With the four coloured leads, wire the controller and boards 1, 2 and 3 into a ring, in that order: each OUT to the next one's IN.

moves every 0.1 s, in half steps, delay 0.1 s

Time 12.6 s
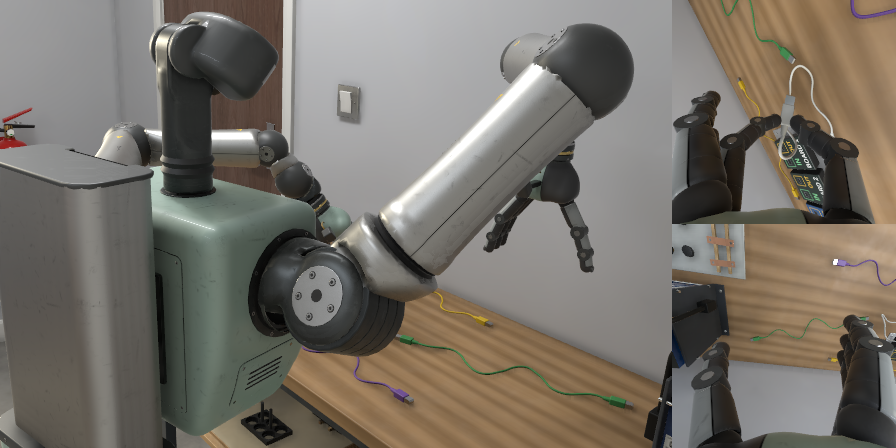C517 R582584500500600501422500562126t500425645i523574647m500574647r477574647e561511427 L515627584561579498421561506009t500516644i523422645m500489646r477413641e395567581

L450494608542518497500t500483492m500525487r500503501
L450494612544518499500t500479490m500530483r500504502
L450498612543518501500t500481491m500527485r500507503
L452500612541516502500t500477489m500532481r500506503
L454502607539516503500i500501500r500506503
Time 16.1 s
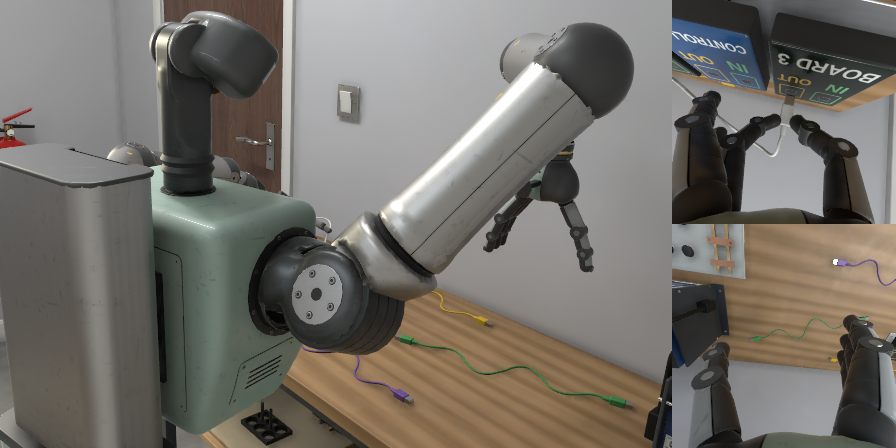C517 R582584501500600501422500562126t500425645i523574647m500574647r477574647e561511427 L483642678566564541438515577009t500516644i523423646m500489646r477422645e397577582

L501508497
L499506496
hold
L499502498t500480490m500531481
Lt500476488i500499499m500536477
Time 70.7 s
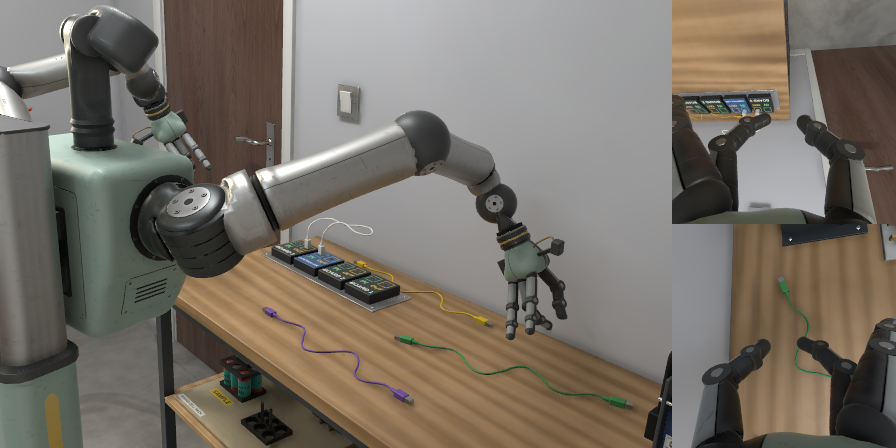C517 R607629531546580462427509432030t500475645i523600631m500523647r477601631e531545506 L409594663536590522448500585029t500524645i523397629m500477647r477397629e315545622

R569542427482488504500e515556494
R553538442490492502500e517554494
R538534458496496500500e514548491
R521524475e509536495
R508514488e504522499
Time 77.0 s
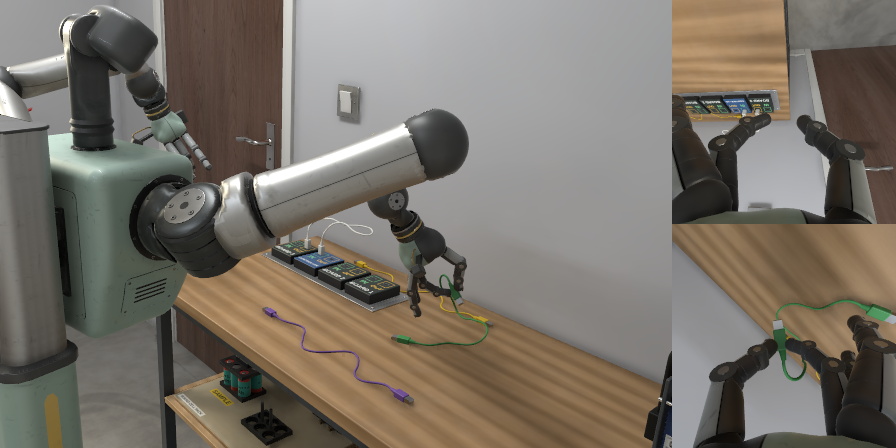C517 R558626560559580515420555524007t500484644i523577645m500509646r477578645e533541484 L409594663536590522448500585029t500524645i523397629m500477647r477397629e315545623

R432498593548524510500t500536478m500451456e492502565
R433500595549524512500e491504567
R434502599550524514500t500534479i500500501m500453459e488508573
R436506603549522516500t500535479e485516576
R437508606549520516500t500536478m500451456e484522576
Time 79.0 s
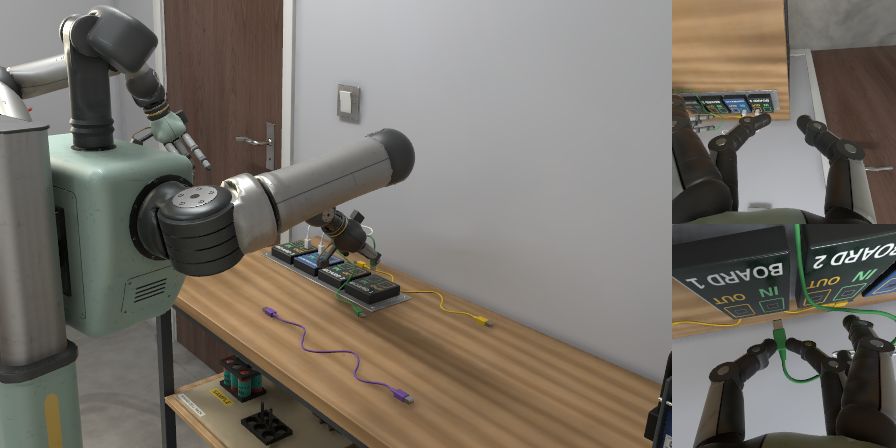C517 R525636628555564554436490576009t500483645i523573646m500509646r477574647e521557532 L409595663536590522448500585029t500524645i523397629m500477647r477397629e315545622

Ri500503499r500503499
hold
hold
R503506497
R506514498
R506518498
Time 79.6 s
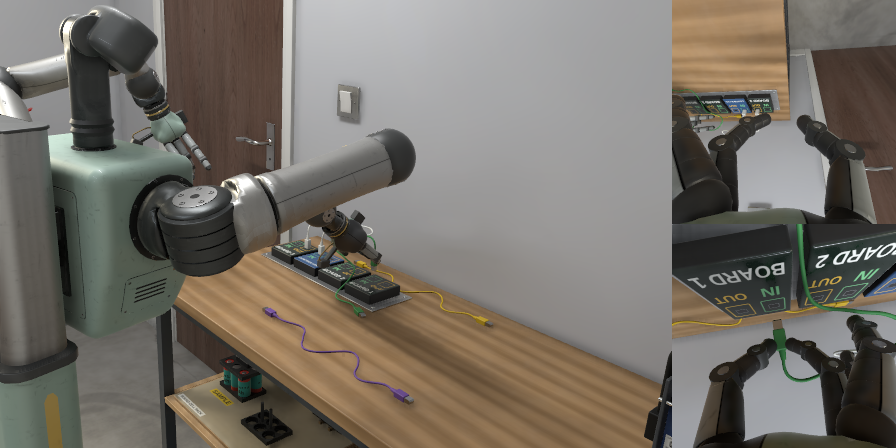C517 R526637627555564554436490576009t500483645i523577645m500509646r477577646e522557531 L409595663536590522448500585029t500524645i523397629m500477647r477397629e315545622

R503516497
R503512497
R501510497
R499510498
R499510498
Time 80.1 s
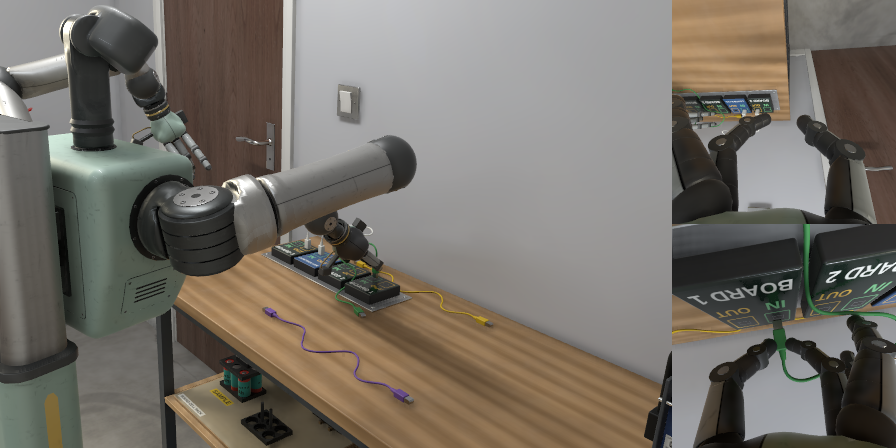C517 R527641627555564554436490576009t500483645i523577645m500509646r477577646e522560532 L409595663536590522448500585029t500524645i523397629m500477647r477397629e315545622

R499508496
R500510496t500523489i500501500m500468480
Rt500527487m500463475r500501500
Rt500530484m500459470
Rt500533481m500456464
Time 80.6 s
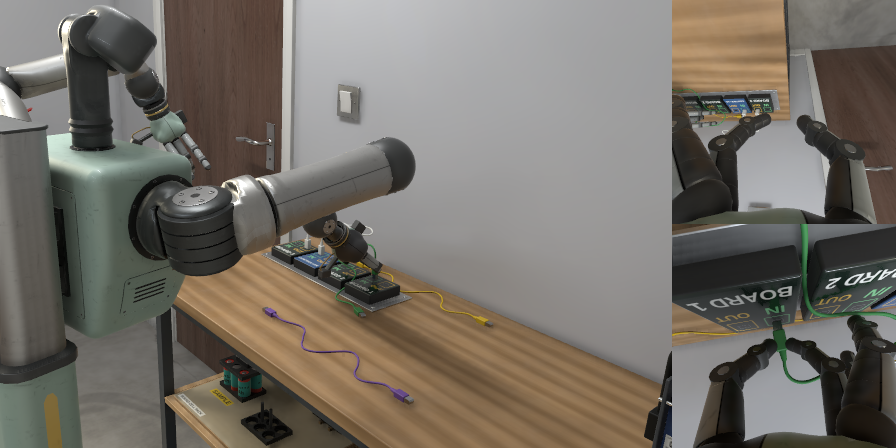C517 R527642628555563555436489576008t500483644i523578645m500509646r477577645e522561532 L408594663536590522448500585029t500524645i523397629m500477647r477397629e315545623

Rt500535478m500452459
Rt500537476m500451456r500500499
R501502497t500536477
R500498496e498494501
R501496497503500503500e502494495
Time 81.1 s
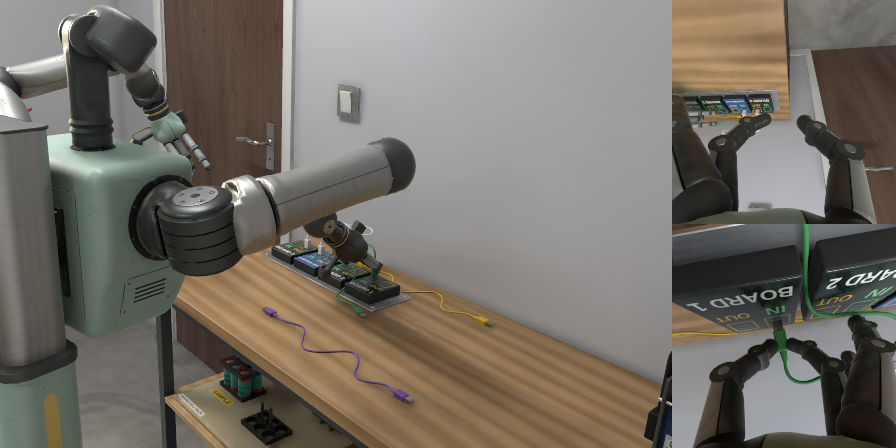C517 R527642628555563554436490576007t500484644i523578645m500509646r477578645e522561532 L409595663536590522448500585029t500524645i523397629m500477647r477397629e315545623

R499496498506500504500
R499502496504500505500t500532482i500498501m500455464r500498501
R499506496t500527486i500495502m500461472r500495502
R499508498t500522490i500494502m500468480r500494503
R499508498t500518493i500497501m500473485r500497502
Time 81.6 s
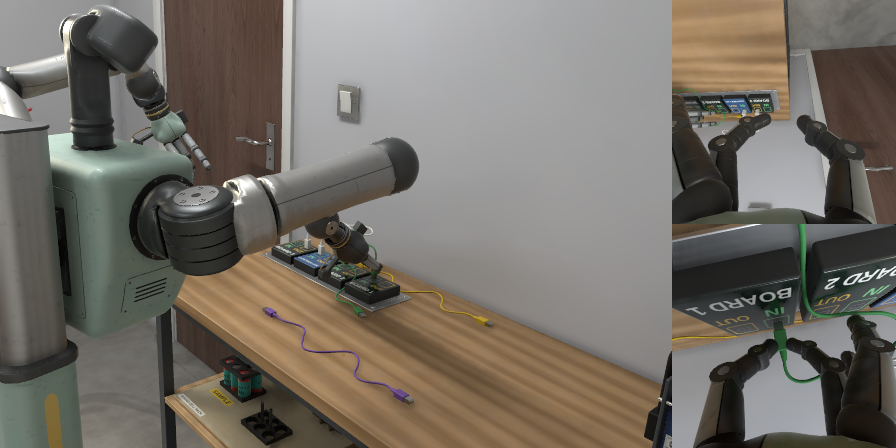C517 R527643627553564556437486576008t500484644i523576646m500510647r477577645e523560531 L409594663536590522448500585029t500524645i523397629m500477647r477397629e315545623

Rt500521490i500501500m500467480r500501500
Rt500525488i500503499m500462475r500503499
Rt500529485i500503499m500458470
Rt500532482i500502499m500455464r500502499
R502506499t500536477i500502499m500450456r500502499
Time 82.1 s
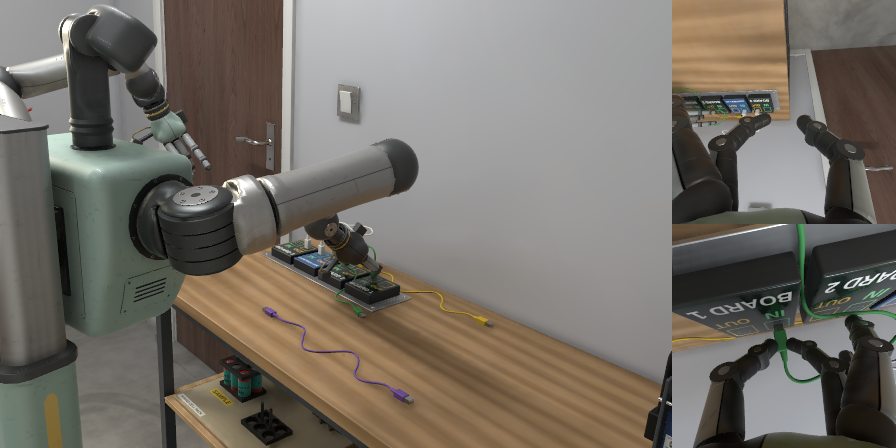C517 R527643627553564556437486576008t500484644i523575646m500510647r477576646e523561531 L409594663536590522448500585029t500524645i523397629m500477647r477397629e315545623

R502512499
R501516497
R501520497
R502524499499498503500
R502522499496498506500
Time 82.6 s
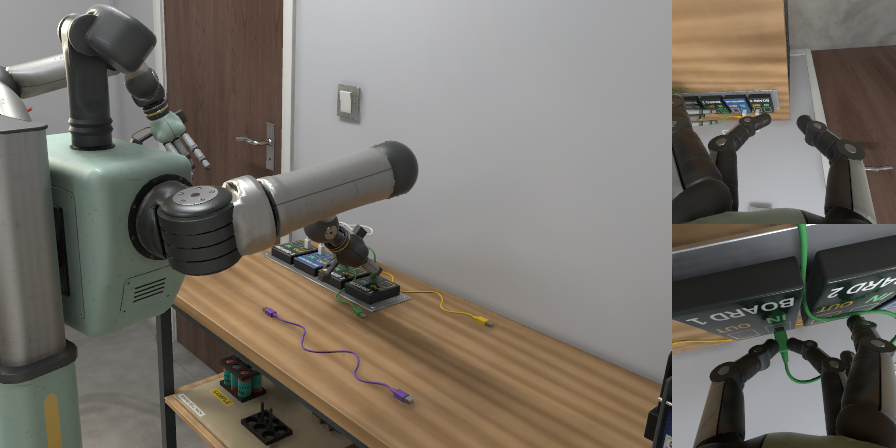C517 R527645627553563556436486576007t500485643i523577645m500510646r477577645e523562531 L408594663536590522448500585029t500524645i523397629m500477647r477397629e315545623

R504522499495498508500
R502520499501502504500
R501518497508508499500
R499520498506506493500
R499522498498498490500
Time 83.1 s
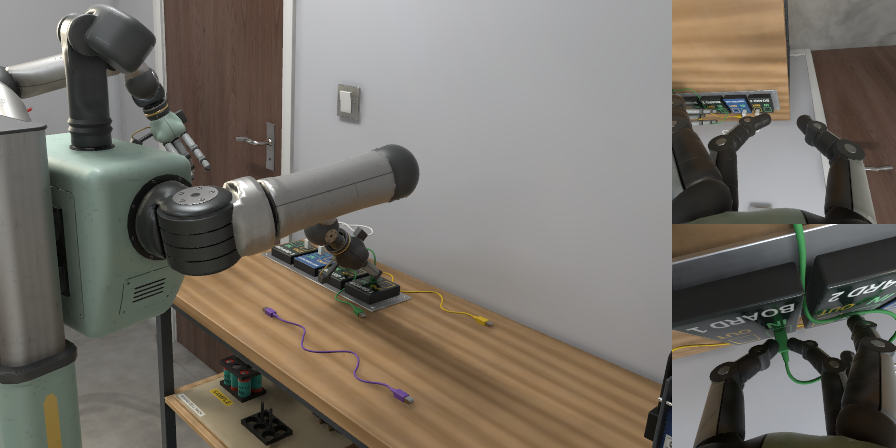C517 R527646627554562557438483577007t500485643i523577645m500510646r477577645e524563530 L408594663536590522448500585029t500524645i523397629m500477647r477397629e315545623

R499522498492494496500
R502522499491492503500e499498503
R502520499496498508500
R501516497501502508500
R499508498500502504500
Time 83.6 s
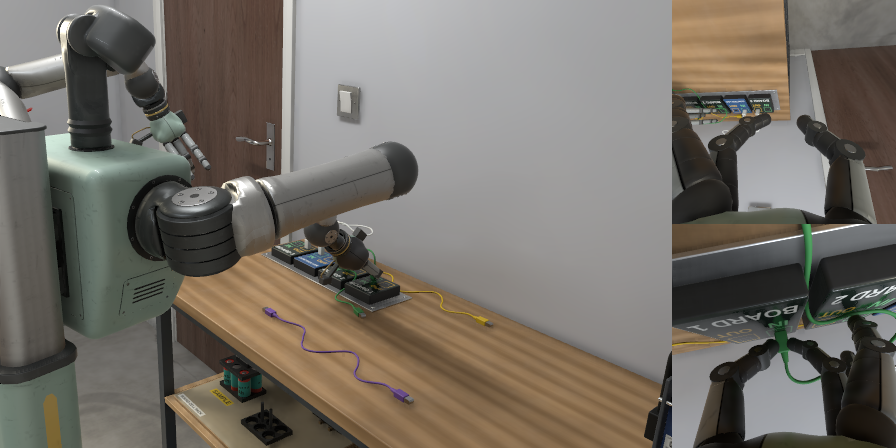C517 R527646627553562558436485575007t500486643i523577645m500510646r477577645e523562531 L408594663536590522448500585029t500524645i523397629m500477647r477397629e315545623

R499498498496502501500
R497498499
hold
hold
R499498498
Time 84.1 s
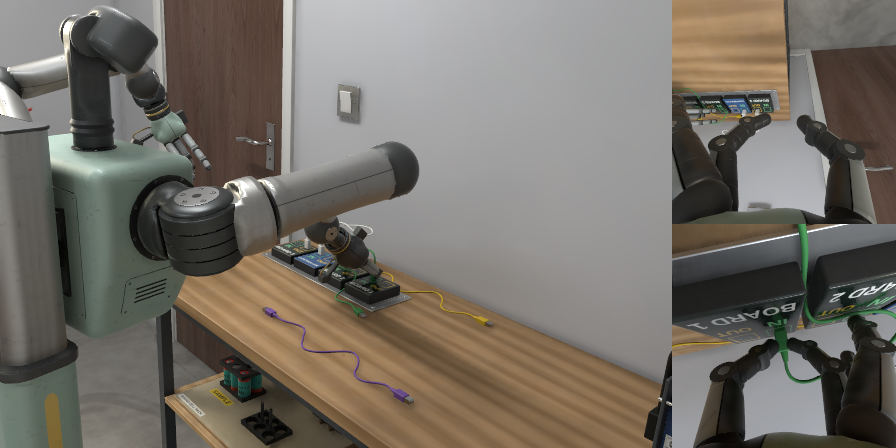C517 R527646627553564556437486576007t500485643i523577645m500510647r477577645e523562531 L409594663536590522448500585029t500524645i523397629m500477647r477397629e315545623

Rt500532481i500503499m500453461r500503499
R499500498t500518492i500512494m500471482r500512493
Rt500501500i500518489m500498497r500518490
Rt500494502i500520487m500509500r500518489
R501502497t500493501i500515489m500510500r500515489
Rt500493501i500510492m500510500r500509493
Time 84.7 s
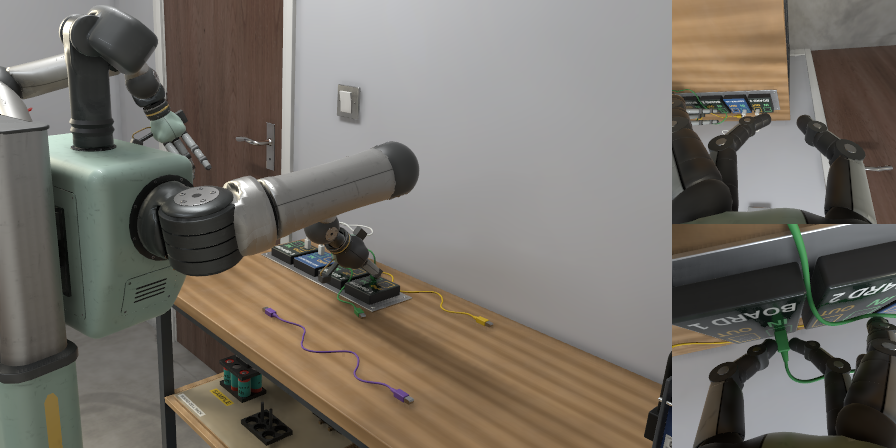C517 R527646627553564556437486576014t500482644i523596635m500514646r477595636e523562531 L409594663536590522448500585029t500524645i523397629m500477647r477397629e315545622

R502500495m500504500r500506495
R502498495t500499500
R500496494t500501500m500498500
R495492493
R490486489
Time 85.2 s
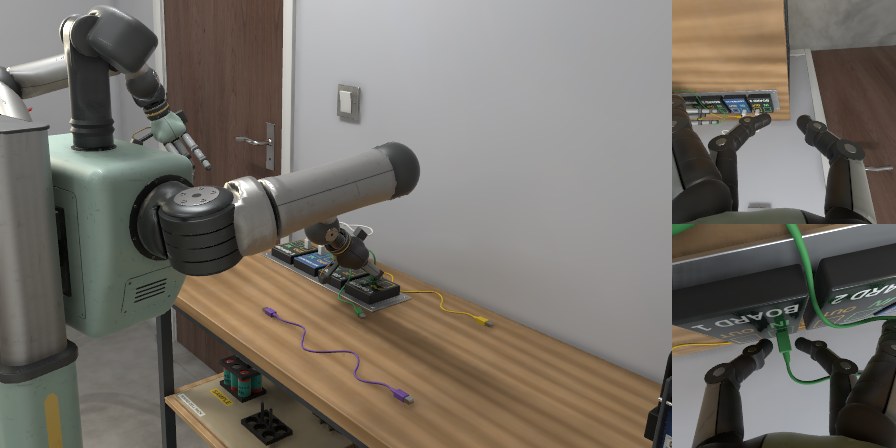C517 R527646627553564556437486576025t500478645i523602629m500520646r477602629e524562530 L409594663536590522448500585029t500524645i523397629m500477647r477397629e315545622

R485478482
R482466475497498499500t500497500m500504500
R480452469495498498500e495462493
R482444468487496499500
R488442473475490496500
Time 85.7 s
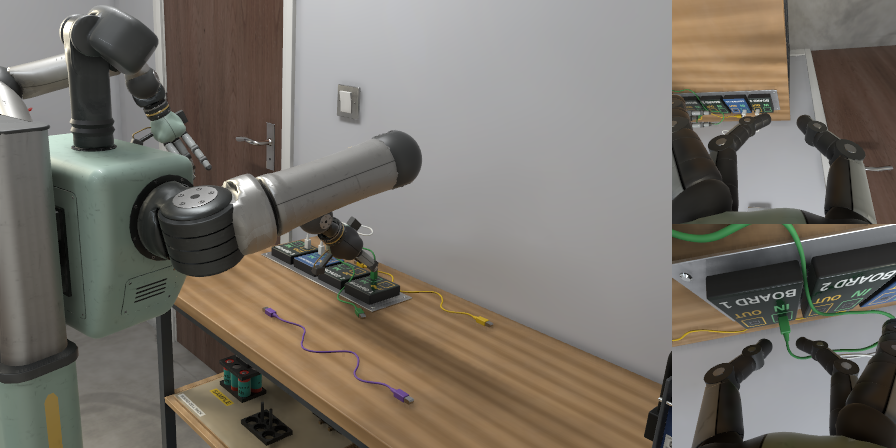C517 R522637621553565555435489575028t500477645i523603629m500522646r477602629e524557528 L409594663536590522448500585029t500524645i523397629m500477647r477397629e315545622

R495448474464484496500
R499456475452476497500
R498468473444472497500e466440511
R498478473444470499500e461444516
R498484473448470502500e462456518
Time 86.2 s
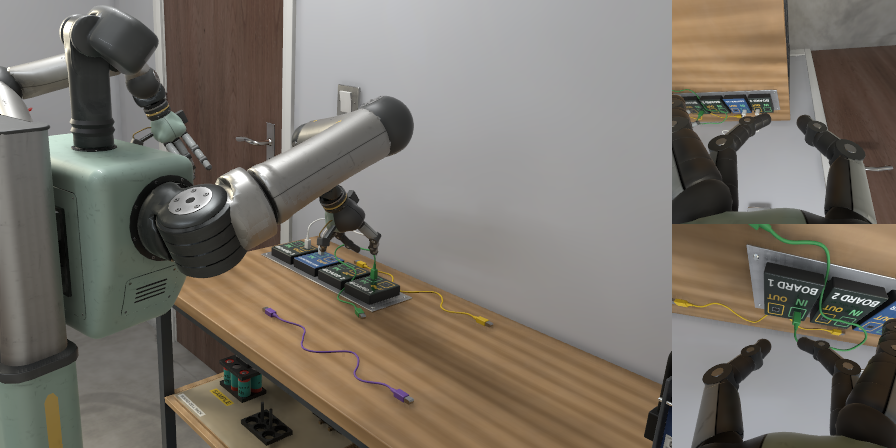C517 R521626614545582535421519559030t500476645i523603629m500523646r477602629e519543527 L409594663536591522448500585029t500524645i523397629m500477647r477397629e315545622

R500492470449468506500e461464521
R500498470450466510500e457468527
R500500470453466511500e456476531
R498504471454466515500e461492534
R499510468454462519500e464508541
